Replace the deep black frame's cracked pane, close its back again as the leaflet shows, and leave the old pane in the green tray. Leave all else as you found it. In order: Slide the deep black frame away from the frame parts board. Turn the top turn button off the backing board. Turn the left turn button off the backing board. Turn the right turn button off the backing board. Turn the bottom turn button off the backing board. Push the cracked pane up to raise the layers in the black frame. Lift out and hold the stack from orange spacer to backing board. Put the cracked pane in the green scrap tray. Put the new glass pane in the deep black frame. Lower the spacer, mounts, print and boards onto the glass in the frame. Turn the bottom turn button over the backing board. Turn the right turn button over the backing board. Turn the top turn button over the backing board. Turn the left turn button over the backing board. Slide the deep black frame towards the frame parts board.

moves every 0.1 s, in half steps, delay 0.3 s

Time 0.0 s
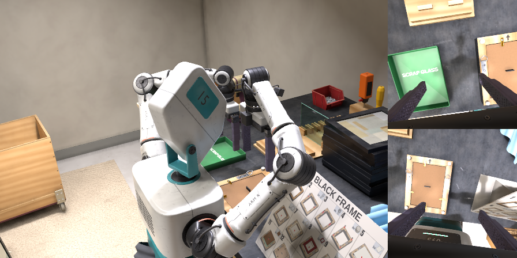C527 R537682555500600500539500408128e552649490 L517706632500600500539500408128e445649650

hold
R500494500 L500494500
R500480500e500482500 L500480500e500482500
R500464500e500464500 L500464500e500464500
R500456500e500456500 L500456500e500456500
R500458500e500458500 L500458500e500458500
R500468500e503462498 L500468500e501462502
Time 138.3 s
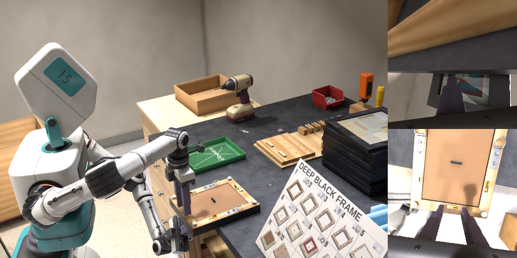C527 R474726557500600500543500410043e432652496 L489740562562430464493449586000e419744641

hold
hold
hold
hold
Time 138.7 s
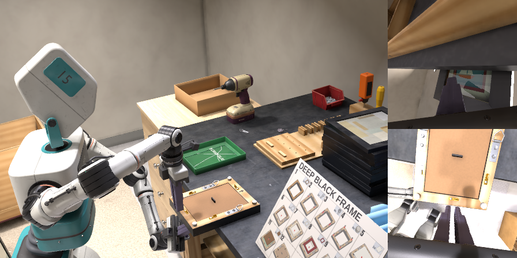C527 R471723556501600500543499409010e429650493 L486743561562435456498442582000e420744647

R513506484501500502490 L470506527502500496500
R524512472 L440512554504500492500
R518522481500500500500 L440510562e489498570
R509526496 L450502555502500496500
R514518510 L458498552501500494500
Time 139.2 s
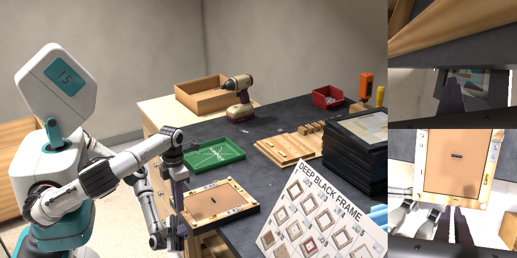C527 R472724554500600500543500410010e429651493 L484743563561435455497442581000e420744650

R522506519 L458498552
R517500525 L458500552499502496500
R505500526 L458500552501500494500e488488547
R499498517 L458498552501500494500e488486544
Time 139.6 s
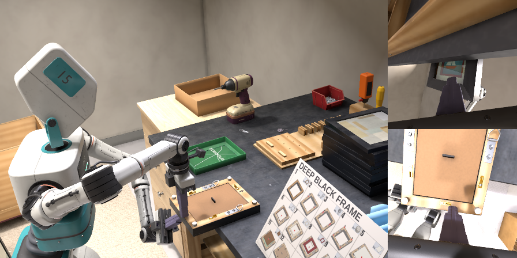C527 R476728553500600500543500410000e431654493 L472745576559434454495440580000e417743664

R497494507 L459496551e484488544
R500482500 L459498551502500496500e481490544
R507474496 L462500547501500494540e481490539
R537482483 L476498528499500496540
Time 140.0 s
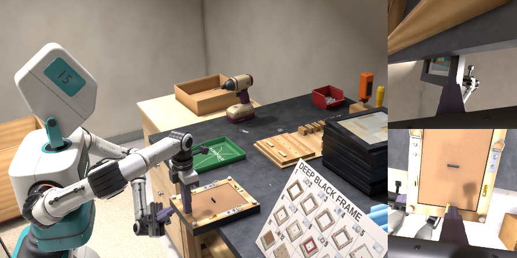C527 R478728557500600500543500410000e434654497 L463744587558433453494439579000e414741675

R568496472 L491500508499500498540
R582504467e520518523 L500500500500500500540
R582502467e522518529 L502500499500500500540
R582500467e524524532 L500500500500500500540
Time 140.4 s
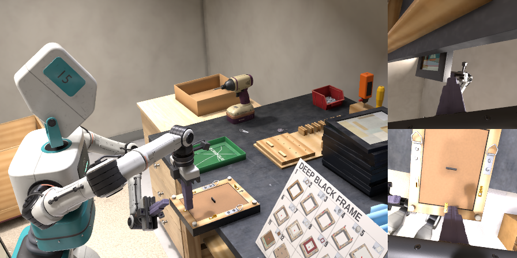C527 R481724556500600500543500410000e434653498 L455744597556432453492439579000e410739683

R577506468e524526537 L500500500500500500540
R547516481e516522521 L500500500500500500540
R512524497e506512501 L500500500500500500538
R492518513
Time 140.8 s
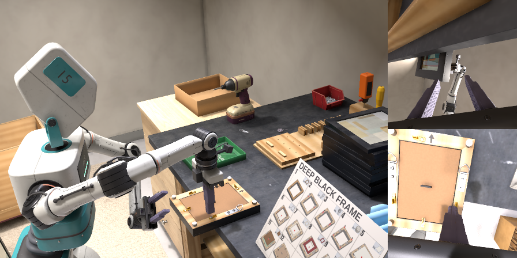C527 R499724549499600500543501410000e439658504 L455744597556432453492439579071e410739684

R481506522
R476498518
R474498505
R484498498
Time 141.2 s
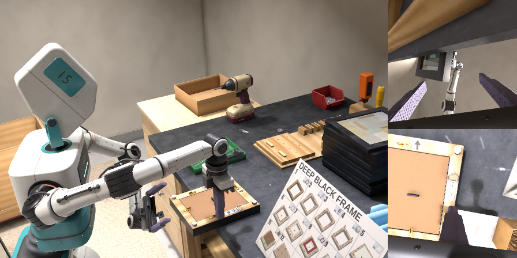C527 R504729547499600500543500410000e441662506 L455744597556432452492439579128e410739684

R494496499
R500484500
R504474507
R520480537503500493500
